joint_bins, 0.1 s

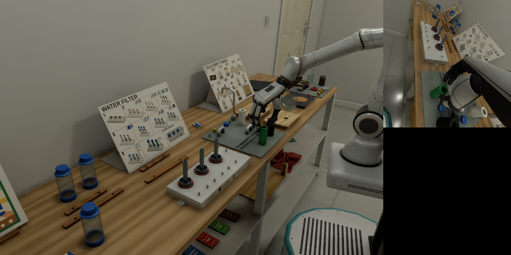R joints 10 -12 132 29 49 -90, 487 36 897, 0 -1 -100, 78 62 0, 46, tips 21 33 176, 33 100 178, 9 100 178, -14 57 93, -30 56 84. Torso joints 386. Base. Camera 296 1364 1517, 35 -83 -44, -92 -39 0

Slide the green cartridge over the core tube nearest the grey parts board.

128 130 130 133 124 124 85 128 128 128 128 128 128 128 128 128 128 128 128 128 128 128 128 128 128 128
